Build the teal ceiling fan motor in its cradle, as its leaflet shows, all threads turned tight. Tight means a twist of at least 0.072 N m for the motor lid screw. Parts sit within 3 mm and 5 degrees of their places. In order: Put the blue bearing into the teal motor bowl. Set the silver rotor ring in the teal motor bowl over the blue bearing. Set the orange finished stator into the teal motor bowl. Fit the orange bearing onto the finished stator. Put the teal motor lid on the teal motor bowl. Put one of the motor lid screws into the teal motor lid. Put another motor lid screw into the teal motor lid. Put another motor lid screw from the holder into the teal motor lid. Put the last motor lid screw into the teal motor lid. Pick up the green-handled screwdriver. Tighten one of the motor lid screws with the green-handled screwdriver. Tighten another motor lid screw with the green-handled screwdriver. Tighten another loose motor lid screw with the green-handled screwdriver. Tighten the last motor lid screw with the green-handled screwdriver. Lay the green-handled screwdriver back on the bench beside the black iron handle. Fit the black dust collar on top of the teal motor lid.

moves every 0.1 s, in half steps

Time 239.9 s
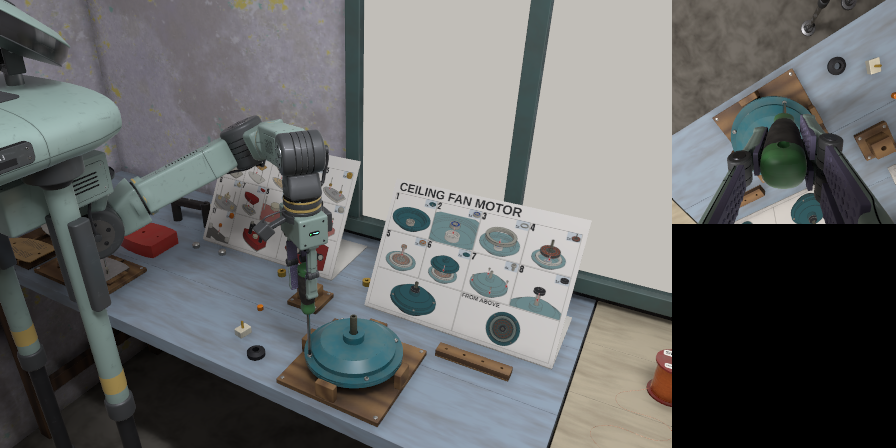C528 R486646460500600500463500593031e452609540

R500500500502626500500e500500498
R500500500500616500500e494486500
R498500500502576500500e494484500
R500500500502532500500
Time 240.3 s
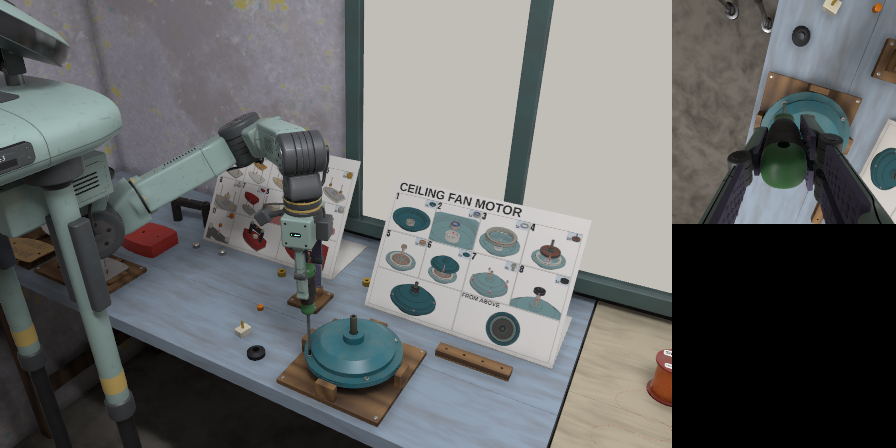C528 R486646460500600500528500596031e452607540

hold
hold
R500494502
R500488502500492500500
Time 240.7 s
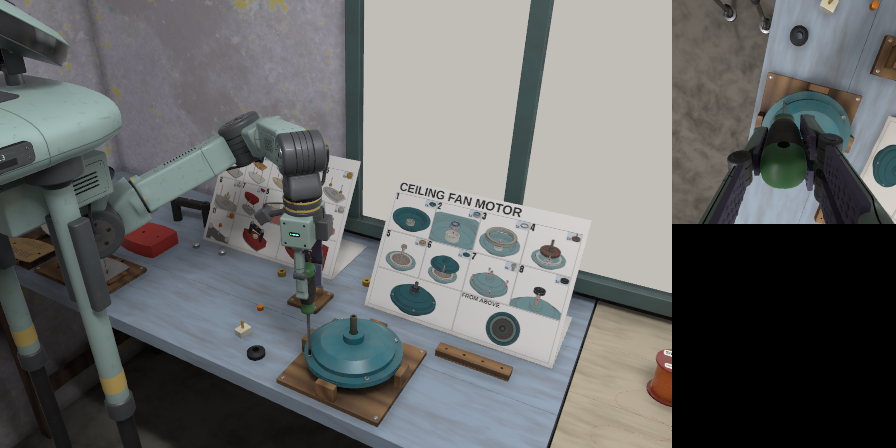C528 R486646460500600500529500596031e452607540

R500490502500452500500
R500496500500406500500
R500498500500380500500
R500498498500378500500e485472500
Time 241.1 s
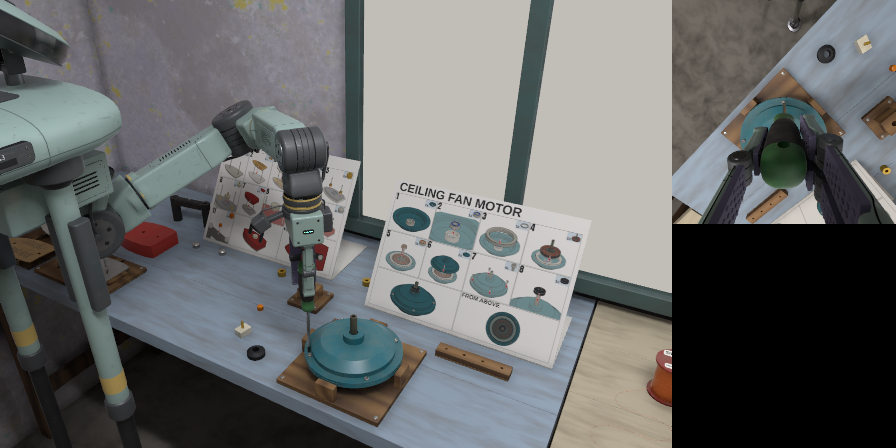C528 R486645460500600500466500594031e449601540

R500498498500378500500e492484500
R502500500500374500500e498496500
R502500500500376500500e498496501
R500500500500378500500e501506502
